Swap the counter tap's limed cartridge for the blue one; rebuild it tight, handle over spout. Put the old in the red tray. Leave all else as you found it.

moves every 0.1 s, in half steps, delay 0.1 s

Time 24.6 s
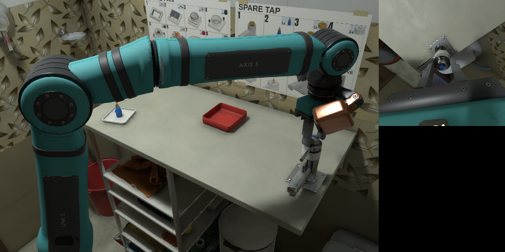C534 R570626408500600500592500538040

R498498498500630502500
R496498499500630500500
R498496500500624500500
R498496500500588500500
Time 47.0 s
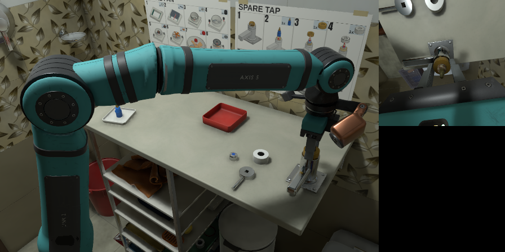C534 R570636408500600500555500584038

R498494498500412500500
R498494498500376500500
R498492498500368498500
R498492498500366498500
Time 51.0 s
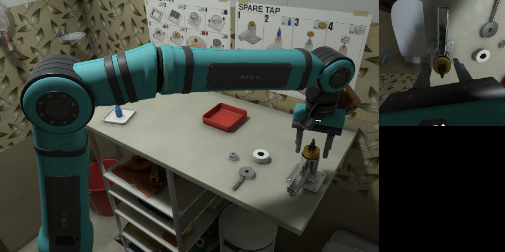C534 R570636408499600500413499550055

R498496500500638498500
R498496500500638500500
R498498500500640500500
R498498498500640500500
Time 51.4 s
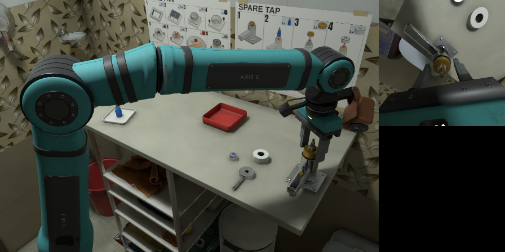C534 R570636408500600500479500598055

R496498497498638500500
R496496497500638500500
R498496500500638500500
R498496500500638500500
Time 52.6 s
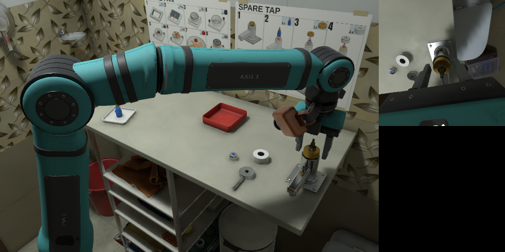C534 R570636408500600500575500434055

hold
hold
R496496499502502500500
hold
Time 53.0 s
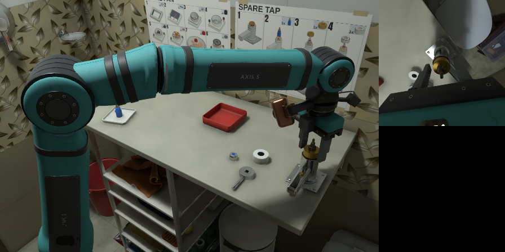C534 R570636408500600499542500409055

R498496500500500500460
R498496500500500500460
R498498500500500498460
R498498498500500498490
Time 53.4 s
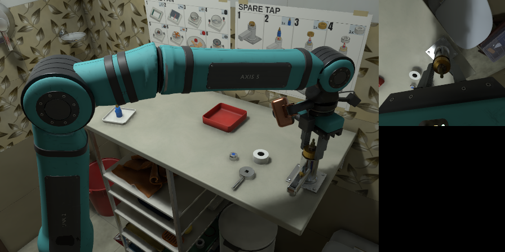C534 R570636408500600500542500409039

R498496498500474500490
R498496498500430500490
R498494498500388500500
R498494498500368500500
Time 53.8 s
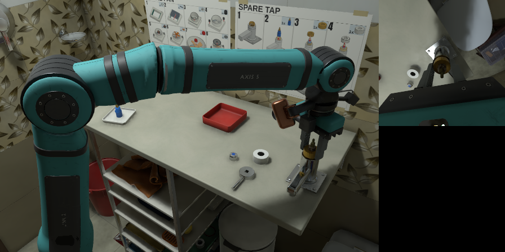C534 R570636408500600500554500416038

R498492498500362500500
R498492498500360500500
R498492498500360500500
R498492498500360500500
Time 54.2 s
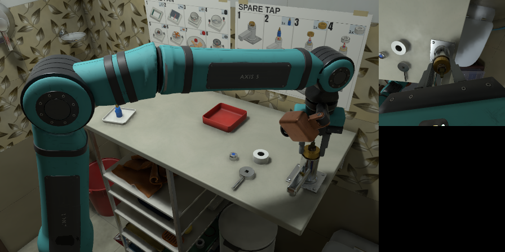C534 R570636408500600500598500481038

R498492498500360500500
R498492498500360500500
R498492498500360500500
R498492498500360500500
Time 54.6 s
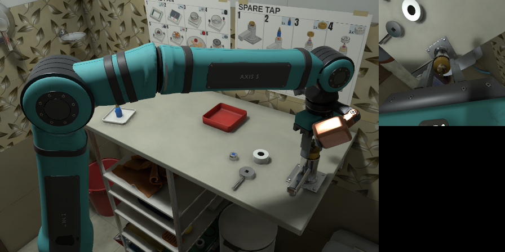C534 R570635408500600500580500561038

R498492498500360500500
R498492498500362498500
R498492498500362498500
R498492498500360500500
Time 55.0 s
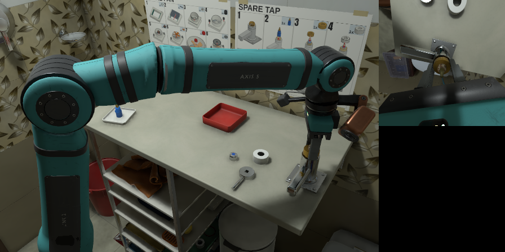C534 R570635408500600500509500600038

R498492498500360500500
R498492498500360500500
R498492498502360500500
R498492498502360500500
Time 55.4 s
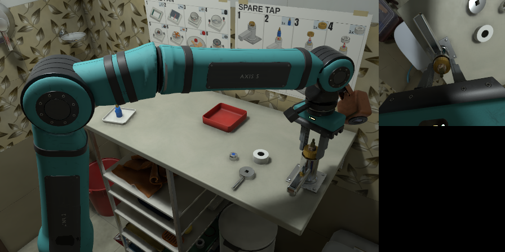C534 R570635408500600500432500573038

R498492498502360500500
R498492498500360500500
R498492498500360500500
R498492498500360500500
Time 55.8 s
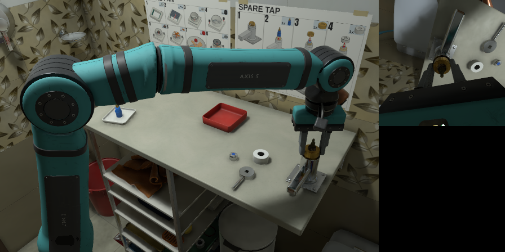C534 R570635408500600500400500498038

R498492498500362500500
R498492498500362500500
R498492498500360500500
R498492498500360500500
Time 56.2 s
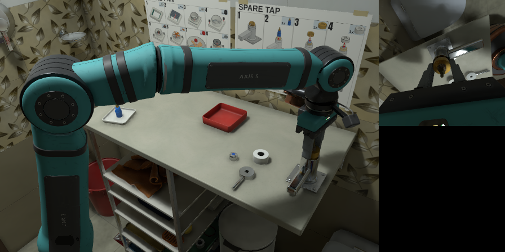C534 R570635408500600500434500425038

R498492498500384500500
R498492498500430500500
hold
hold
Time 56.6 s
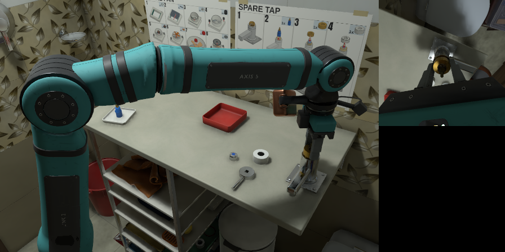C534 R570635408500600500498500400038

hold
R498496500
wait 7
R498496500500508500517
R498496500500546500500
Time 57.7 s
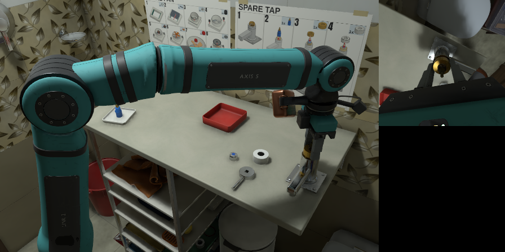C534 R570635408500600500500500400038

R498494498500590500500
R496496497500624500500
R496496497500636500500
R496498499500638500500
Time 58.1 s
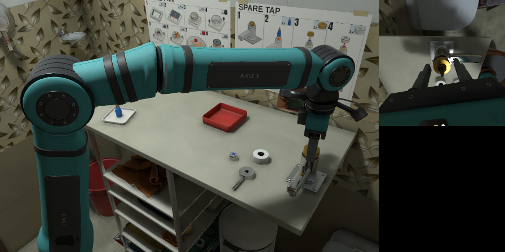C534 R570635408500600500450500413055

R498500500500640500500
R498500500500640498500
R498498498500640498500
R498496498500638498500
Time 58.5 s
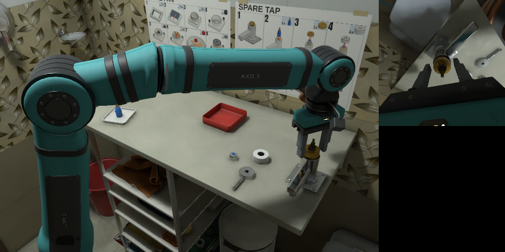C534 R570635408500600500402499479055

R498496498500638498500
R498498500500638500500
R496498499500638500500
R496498499500638500500
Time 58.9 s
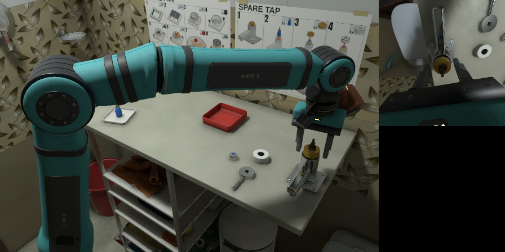C534 R570635408500600500419500559055

R496496499500638498500
R498496500500638498500
R498496500500638500500
R498498498500638500500
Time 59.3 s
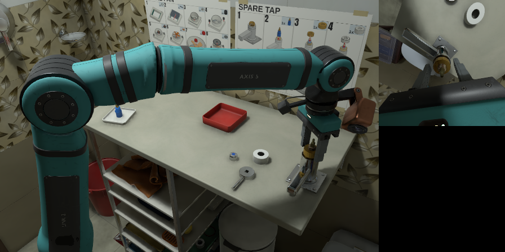C534 R570635408500600500489500599055

R498498498500640500500
R498496500500640500500
R498496500500638500500
R498496500500638502500
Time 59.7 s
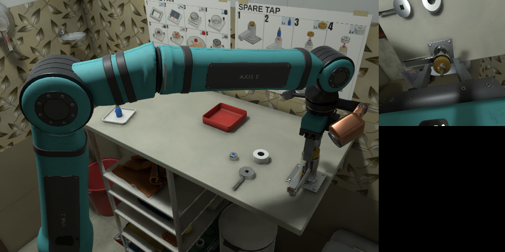C534 R570635408500600501567499575055

R496498497500638502500
R496498499500638500500
R498498500500638500500
R498496500500638500500
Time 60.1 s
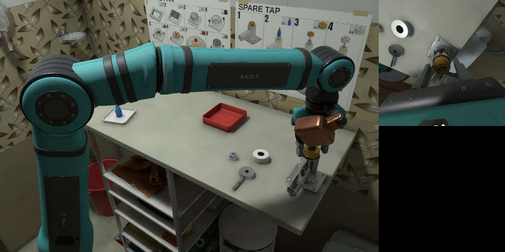C534 R570635408500600500600500501055

R498496498500640500500
R498498498500640500500
R496498499500632500500
R498498500502592500500
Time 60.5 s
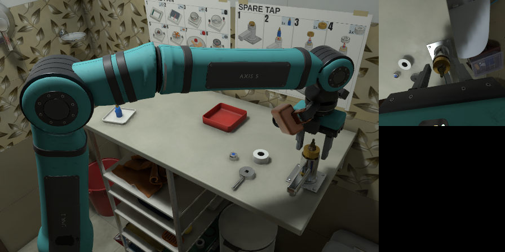C534 R570635408500600500567499426055

hold
R498496498
R498496498500502500500
hold
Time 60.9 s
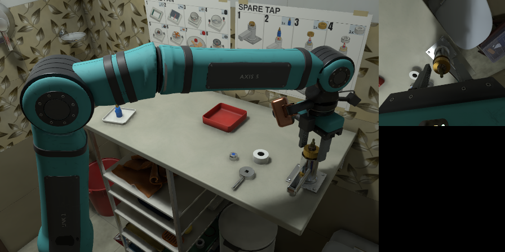C534 R570635408500600500542500409055

R496496499500500500460
R496498499500500500460
R496498499500500500460
R498498498500500500490
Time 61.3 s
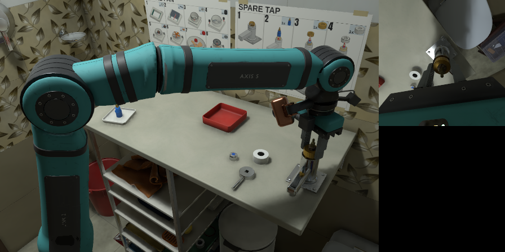C534 R570635408500600500542500409039

R498496498500474500490
R498496498500430500490
R498494498500388500500
R498494498500368500500
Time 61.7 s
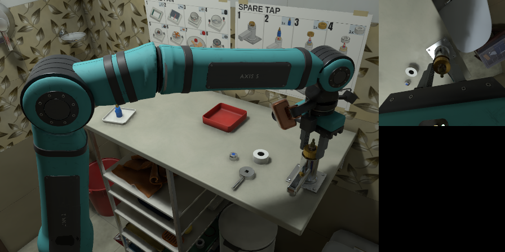C534 R570635408500600500562500421039

R498492498500362500500
R498492498500360500500
R498492498500360500500
R498492498500360500500
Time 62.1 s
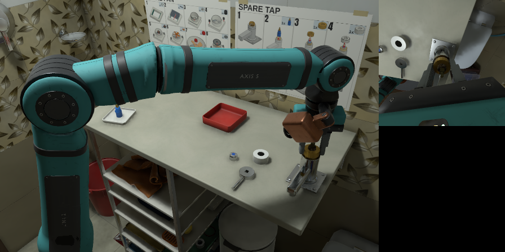C534 R570635408500600500600500491039

R498492498500360500500
R498492498500360500500
R498492498500360500500
R498492498500360500500
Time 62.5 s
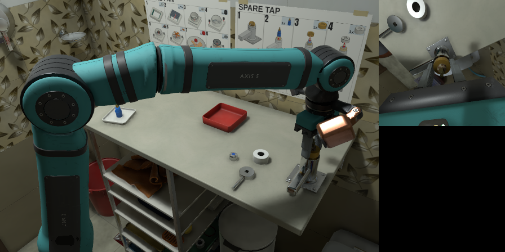C534 R570635408500600500573500568039

R498492498500360498500
R498492498500360498500
R498492498500360498500
R498492498500360498500
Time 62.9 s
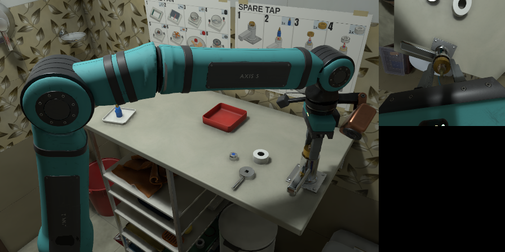C534 R570635408500600500499500600039

R500492498500360498500
R500492498500360500500
R500492498500360500500
R498492500500360500500
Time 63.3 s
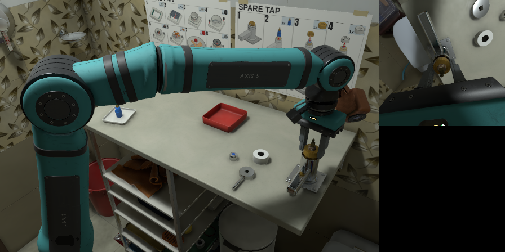C534 R570635408500600500425500566039

R498492500502360500500
R498492500502360500500
R498492500502360500500
R498492500502362500500
